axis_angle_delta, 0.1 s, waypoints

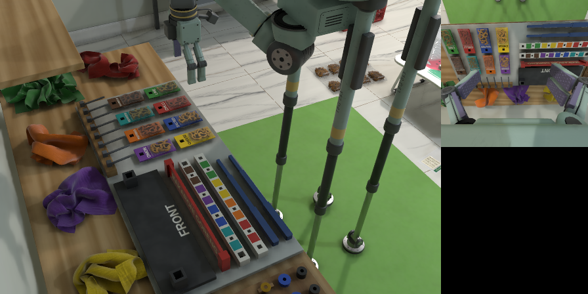R 572 52 1083, 0 0 -100, 0 100 0, 120. Base. Camera 915 1002 1742, -31 -67 -68, -91 42 0

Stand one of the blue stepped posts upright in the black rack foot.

position: -0.1 0.3 -0.2
base: 0.1 -0.1 0.0
